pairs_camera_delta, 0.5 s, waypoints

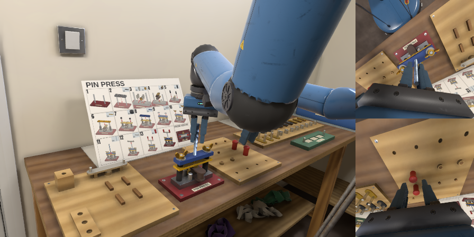R 267 81 908, -22 85 49, -82 12 -56, 38. L 58 56 688, -7 95 29, -99 -10 8, 16. Base. Camera 1204, 7 -95 -30

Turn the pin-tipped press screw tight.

R: position x=+1 y=+1 z=+1 rotation rx=-0.1 ry=-0.1 rz=+0.1 | L: position x=-12 y=+0 z=+0 rotation rx=+0.1 ry=-0.2 rz=+0.0 grip=-1 | base forward=+0 left=-1 turn_left=-0.2
